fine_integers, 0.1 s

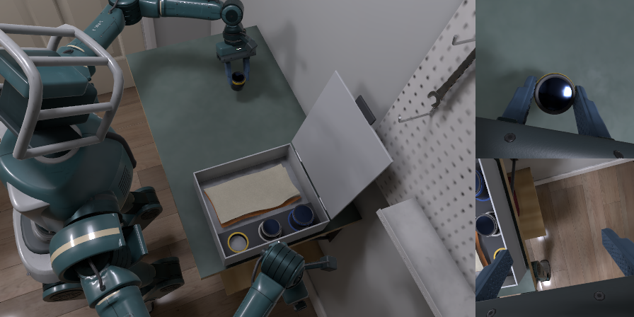R 406 -386 207, 26 1 -97, 0 -100 -1, 110. L 542 248 107, 0 -41 -91, -100 0 0, 45. Base. Camera 164 -510 1119, 24 42 -87, 93 -36 7
40646,-38616,20669,-31074,78,-4070,11000,54197,24812,10650,19840,-19882,4219,4511,0,0,0

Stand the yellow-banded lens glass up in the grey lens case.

40639,-38625,20663,-31071,78,-4075,11000,52294,19477,12250,19840,-19882,4218,3337,0,-2,-1
